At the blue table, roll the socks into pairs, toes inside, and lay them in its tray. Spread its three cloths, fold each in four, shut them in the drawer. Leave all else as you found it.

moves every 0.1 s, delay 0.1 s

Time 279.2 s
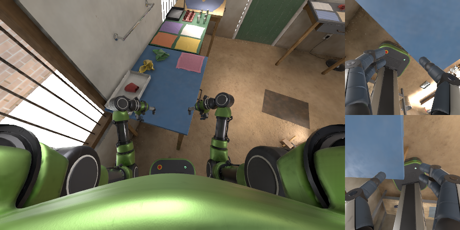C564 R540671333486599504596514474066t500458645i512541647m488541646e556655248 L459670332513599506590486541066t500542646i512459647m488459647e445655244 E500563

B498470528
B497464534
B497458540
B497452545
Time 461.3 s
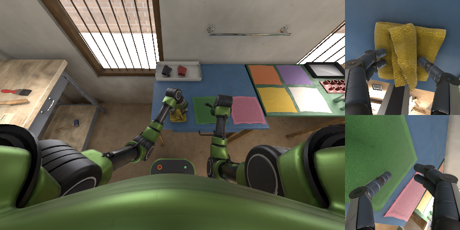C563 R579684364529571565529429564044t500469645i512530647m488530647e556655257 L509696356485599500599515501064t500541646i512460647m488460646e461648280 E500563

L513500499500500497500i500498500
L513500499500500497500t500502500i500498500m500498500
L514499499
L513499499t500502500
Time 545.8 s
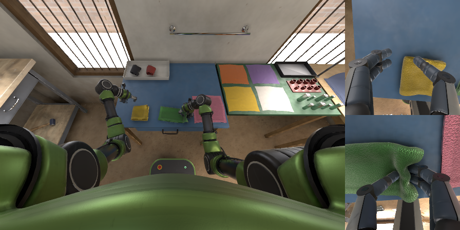C563 R521699350491600501599509487017t500484644i512518646m488519646e551653261 L417683375499597524600500502043t500531646i512471647m488471647e429647281 E500563

R496503499500500500500t500498502i500498501m500499501
R497503499t500501500i500497499m500498499
R497503499t500506498i500493498m500493498
R497503499500500502500t500510497i500490497m500490497
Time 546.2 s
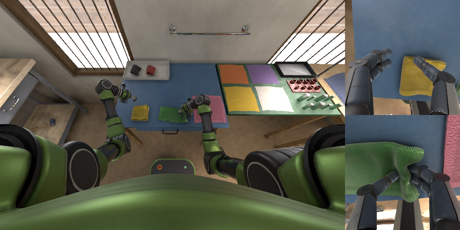C563 R520699350491600502599509487017t500485644i512518647m488519646e550653261 L417683375499597524600500502043t500531646i512471647m488471647e429647281 E500563

R498503499t500508497
Rt500507498m500493498
Rt500507498i500494498
Ri500494498m500494498
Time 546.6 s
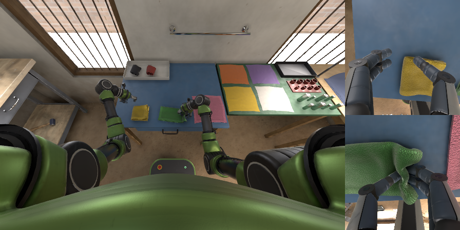C564 R521698347489599502599511488007t500489643i512514645m488513645e553652259 L418682371499597524600500503043t500531646i512471647m488471647e431646278 E500563

hold
hold
Ri500493498m500493498
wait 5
R499496499499500498500
R497490499499501495500
R495485499499501493500
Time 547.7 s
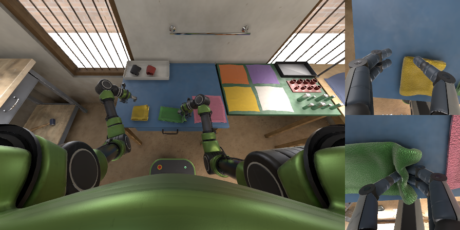C564 R520697347491600501599510488007t500489643i512513645m488513645e553652259 L418682371499597524600500503043t500531646i512471647m488471647e431646278 E500563

R494483499499500491500t500507497i500493498
R493483500499500491500m500493498
R492485501499500490500
R491487501499500490500
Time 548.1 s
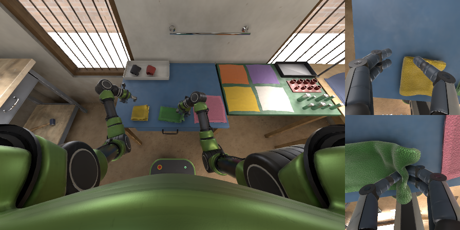C564 R518692347501600500599499487006t500489643i512513645m488513645e551651261 L418682371499597524600500503043t500531646i512471647m488471647e431646278 E500563

R489488501499500489500t500508497
R488488500498500489500
R488489500498500488500
R487491501498500488500i500492497
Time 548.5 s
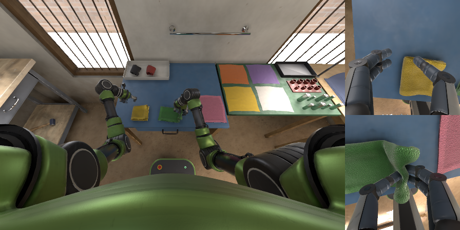C564 R515688348514599498598486487006t500490643i512513646m488513646e548650265 L418682371499597524600500503043t500531646i512471647m488471647e431646278 E500563

R486492501499500487500m500492497
R485493501499500487500
R485494501499500487500
R484494501498500488500
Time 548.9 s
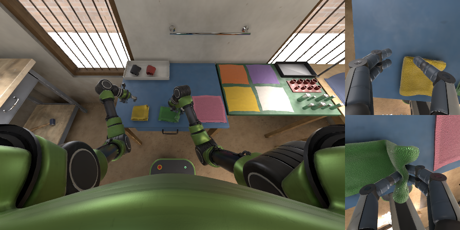C564 R510685348530595496595470488006t500490643i512513646m488513646e543649270 L418682371499597524600500503043t500531646i512471647m488471647e431646277 E500563

R483495501498500488500
R483497502498500488500
R483498502499500487500
R482500502499500487500
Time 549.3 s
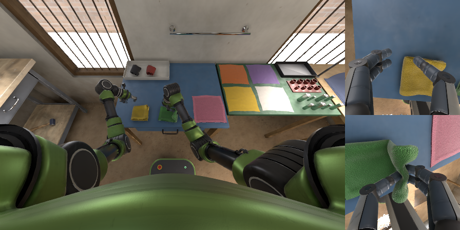C563 R507686352544590494589456488006t500491643i512513646m488513646e539648279 L420684375499597524600500503043t500531646i512471647m488471647e433648281 E500563

R481502501499500488500
R481504501499500489500
R482505501499500489500
R482506501499500490500
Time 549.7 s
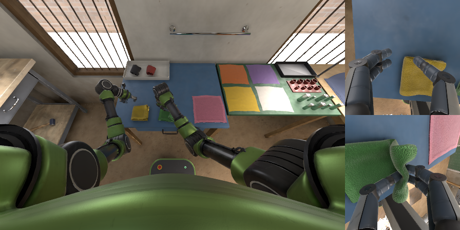C563 R501687353556582492581443489005t500491643i512513646m488513646e532644283 L420684375499597524600500503043t500531646i512471647m488471647e433648281 E500563

R482507501499500491500
R483508502499500492500
R484509502499500493500
R485510501499500494500
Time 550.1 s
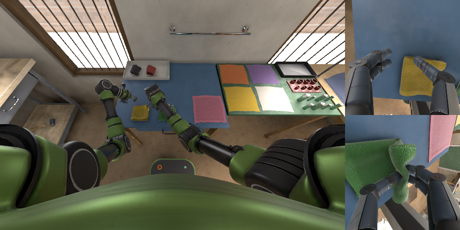C563 R494689354566575491574434490005t500491642i512513646m488513646e524639288 L420684375499597524600500503043t500531646i512471647m488471647e433648281 E500563

R487510501500499495500
R491507500
R496503499500500498500
hold
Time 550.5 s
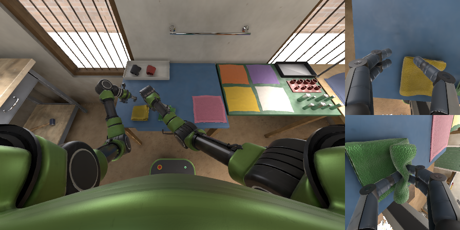C563 R490693355570571491570430490005t500491642i512513646m488513646e519635291 L420684374499597524600500503043t500531646i512471647m488471647e433648281 E500563

R501499499500500500500
hold
hold
R500502500
R498505500
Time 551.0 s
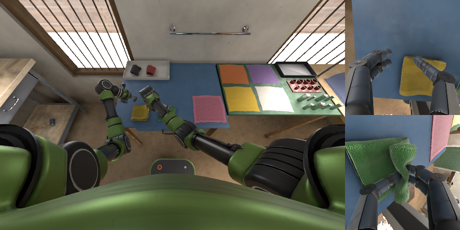C563 R490693355570571491570429490005t500491642i512513646m488513646e518635291 L420684375499597524600500503043t500531646i512471647m488471647e433648281 E500563

R497508500
R497508500
hold
R500502499
